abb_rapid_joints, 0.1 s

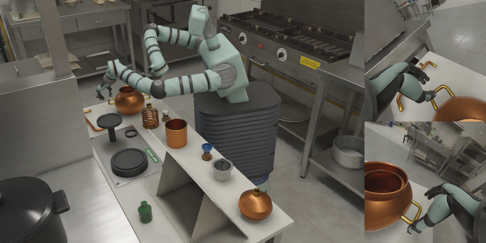R joints 128 33 -96 109 -137 134 -40, 487 -51 112, 28 2 -96, 9 -100 0, 78, tips 13 -6 104, 18 84 105, 3 84 105. L joints 101 26 -55 58 85 -89 88, 714 -21 112, -15 -28 -95, -98 -8 18, 27, tips 13 -20 104, 17 -59 105, 3 -60 105. Torso joints 96. Base. Camera 538 1575 927, -12 -83 -54, -99 17 -3
T_ROB_R: MoveAbsJ [127.7,32.5,-96.1,108.9,-136.8,134.2,-40.5], vmax, fine, tool0;
T_ROB_R: g_MoveTo 77.5;
T_ROB_R: Set_thumb [12.9,-5.9,104.2];
T_ROB_R: Set_index [17.7,84.1,105.2];
T_ROB_R: Set_middle [3.5,84.4,105.2];
T_ROB_L: MoveAbsJ [100.8,25.7,-55.2,58.1,85.0,-88.6,88.3], vmax, fine, tool0;
T_ROB_L: g_MoveTo 26.8;
T_ROB_L: Set_thumb [13.0,-19.8,104.1];
T_ROB_L: Set_index [17.5,-58.8,105.3];
T_ROB_L: Set_middle [3.5,-59.5,104.9];
Set_torso [95.6];
Set_base [0.0,0.0,0.0];

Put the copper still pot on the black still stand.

T_ROB_R: MoveAbsJ [125.4,31.3,-97.3,107.5,-138.1,132.3,-39.2], vmax, fine, tool0;
T_ROB_R: g_MoveTo 77.3;
T_ROB_R: Set_thumb [12.9,-5.8,104.2];
T_ROB_R: Set_index [17.7,83.9,105.3];
T_ROB_R: Set_middle [3.4,84.2,105.2];
T_ROB_L: MoveAbsJ [98.9,24.9,-55.9,58.8,82.8,-86.7,88.9], vmax, fine, tool0;
T_ROB_L: g_MoveTo 26.9;
T_ROB_L: Set_index [17.6,-58.6,105.2];
T_ROB_L: Set_middle [3.5,-59.7,105.0];
Set_base [0.0,-0.1,0.0];
